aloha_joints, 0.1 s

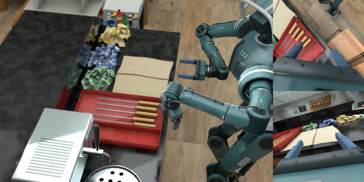R joints 59 31 -115 136 -45 -113 -84, 385 -95 52, 100 1 1, 1 -100 0, 110. L joints -22 110 30 99 126 -85 50, 409 375 172, 5 -33 -94, -52 80 -30, 99. Torso joints 419. Base. Camera 372 1545 1359, 11 -73 -67, -99 -16 1
[-0.385, 1.915, 0.524, 1.722, 2.204, -1.486, 0.865, 0.90, 1.038, 0.549, -2.000, 2.373, -0.791, -1.964, -1.460, 1.00, 0.419, 0.000, 0.000, 0.000]

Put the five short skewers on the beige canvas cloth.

[-0.221, 1.801, 0.357, 1.742, 2.272, -1.478, 0.876, 0.90, 1.038, 0.549, -1.999, 2.375, -0.790, -1.965, -1.461, 1.00, 0.417, 0.000, 0.000, 0.000]
